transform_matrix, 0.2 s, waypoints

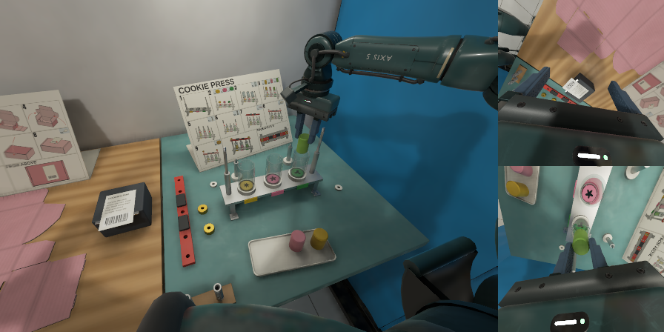R 505 -326 206, 0 0 -100, 88 47 0, 30. L 431 340 296, 0 0 -100, 88 48 0, 110. Base. Head -19 41. Camera 109 -27 511, 71 -24 -66, -33 -95 0
right matrix: -0.470 0.883 0.000 0.505 0.883 0.470 0.000 -0.326 0.000 0.000 -1.000 0.206; gripper: 0.030
left matrix: -0.483 0.875 -0.001 0.431 0.875 0.483 -0.002 0.340 -0.002 -0.002 -1.000 0.296; gripper: 0.110
base: 0.000 0.000 0.000
head: -0.332 0.721

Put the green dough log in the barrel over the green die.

right matrix: -0.470 0.883 0.000 0.504 0.883 0.470 0.000 -0.327 0.000 0.000 -1.000 0.201; gripper: 0.028
left matrix: -0.483 0.876 -0.001 0.431 0.876 0.483 -0.002 0.340 -0.002 -0.002 -1.000 0.295
head: -0.334 0.721
